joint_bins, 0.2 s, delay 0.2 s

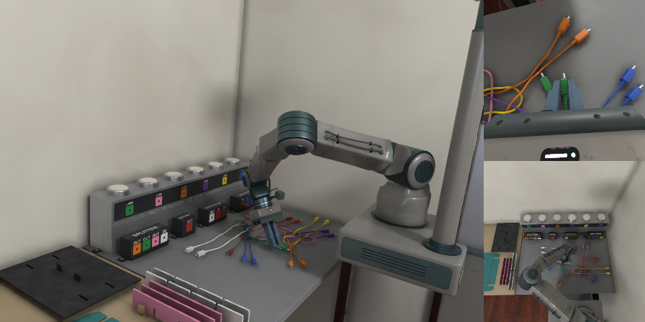R joints -57 73 -57 111 67 79 148, 401 127 31, -49 9 -87, 15 99 2, 12. Torso joints 587. Camera -155 1229 573, 53 -82 -22, -83 -55 8

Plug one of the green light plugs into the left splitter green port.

110 116 115 122 100 133 110 0 126
